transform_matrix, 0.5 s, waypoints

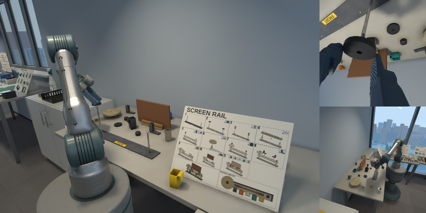R 279 499 222, 56 -27 -79, 51 85 7, 54. Base. Camera -128 -716 588, 55 77 -34, 80 -60 -7
matrix: -0.652 0.514 0.558 0.279 0.445 0.855 -0.267 0.499 -0.614 0.074 -0.786 0.222; gripper: 0.054
base: 0.000 0.000 0.000

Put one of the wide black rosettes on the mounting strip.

matrix: -0.653 0.513 0.557 0.279 0.444 0.855 -0.267 0.499 -0.614 0.073 -0.786 0.206; gripper: 0.044
